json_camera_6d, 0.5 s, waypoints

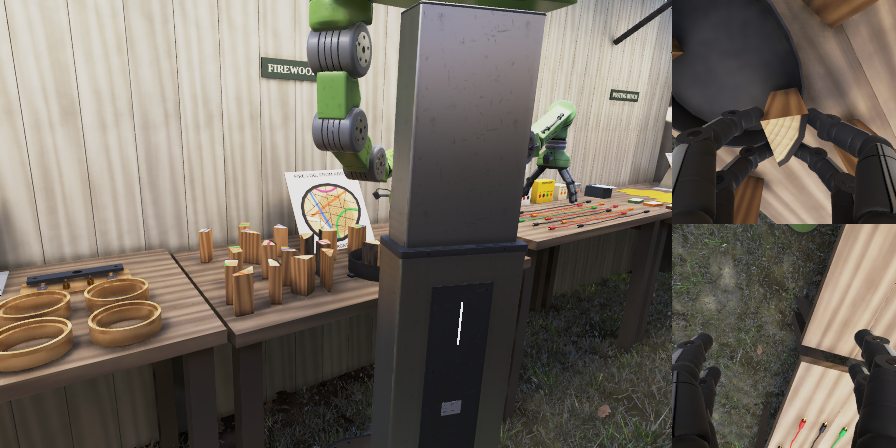R 693 -93 1374, -2 97 24, -77 -17 62, 126, tips 18 -74 147, 18 74 147, -18 74 147, -18 -74 147. L 210 24 1442, -3 97 24, 8 -24 97, 36, tips 19 25 146, 18 -26 146, -18 -15 146, -18 15 146. Base. Camera 484, 2 -97 -25
{"right": {"position": [0.693, -0.093, 1.374], "rotation": [-0.643, 0.169, -0.747, -0.766, -0.174, 0.619], "gripper": 0.126, "thumb": [0.018, -0.074, 0.147], "index": [0.018, 0.074, 0.147], "middle": [-0.018, 0.074, 0.147], "ring": [-0.018, -0.074, 0.147]}, "left": {"position": [0.210, 0.024, 1.442], "rotation": [-0.996, -0.046, 0.072, 0.081, -0.239, 0.968], "gripper": 0.036, "thumb": [0.019, 0.025, 0.146], "index": [0.018, -0.026, 0.146], "middle": [-0.018, -0.015, 0.146], "ring": [-0.018, 0.015, 0.146]}, "base": [0.000, 0.000, 0.000]}

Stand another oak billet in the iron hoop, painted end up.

{"right": {"position": [0.693, -0.093, 1.375], "rotation": [-0.643, 0.169, -0.747, -0.766, -0.173, 0.619], "gripper": 0.126, "thumb": [0.018, -0.074, 0.147], "index": [0.018, 0.074, 0.147], "middle": [-0.018, 0.074, 0.147], "ring": [-0.018, -0.074, 0.147]}, "left": {"position": [0.210, 0.025, 1.442], "rotation": [-0.996, -0.046, 0.073, 0.082, -0.241, 0.967], "gripper": 0.044, "thumb": [0.019, 0.030, 0.146], "index": [0.018, -0.033, 0.146], "middle": [-0.018, -0.023, 0.146], "ring": [-0.018, 0.024, 0.146]}, "base": [0.000, 0.000, 0.000]}
